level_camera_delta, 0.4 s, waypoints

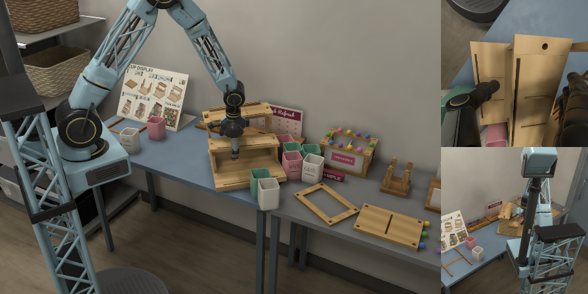R 18 885 1427, -4 99 17, -13 -17 98, 128, tips 0 -43 176, 30 109 169, 0 109 169, -30 109 169. Base. Camera 1020, -2 52 85, 100 3 0

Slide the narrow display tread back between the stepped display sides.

R500494499484499497496t500504498i500500500m500500500r500500500 B500500500
